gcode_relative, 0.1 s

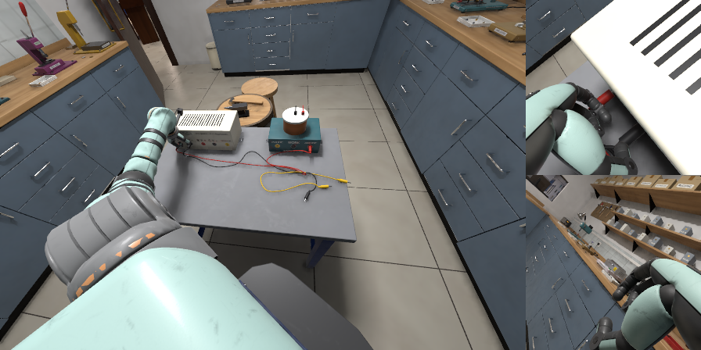R 488 -360 193, 61 8 -79, 79 -7 61, 14, tips 14 21 91, 14 58 92, 6 36 62. L 324 746 48, 40 -21 -89, 43 -81 39, 17, tips 14 -20 91, 14 -63 90, 5 -37 61. Base. Head 40 47. Camera 124 52 587, 41 44 -80, 64 -77 -9

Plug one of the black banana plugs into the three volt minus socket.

T1 G91 G1 X0.0 Y0.0 Z0.0 A0.0 B0.0 C0.0 S14.1
T2 G91 G1 X-8.6 Y-5.1 Z13.3 A0.1 B0.1 C-1.5 S15.5
T2 M100 (index) 0.8 3.4 0.0
